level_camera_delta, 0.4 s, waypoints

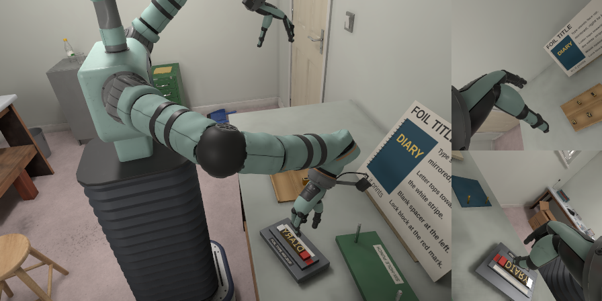R 135 563 480, 4 100 -6, -89 1 -46, 21, tips 13 16 105, 12 63 105, 5 37 62. L 125 243 922, 0 100 0, -98 0 -22, 81, tips 13 10 103, 18 -89 104, 3 -90 105. Base. Camera 1554, -6 56 83, 100 10 0

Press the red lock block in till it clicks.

R502485499500500501501t499500500i500500500m500500500 L501501499500500500500 B500499500
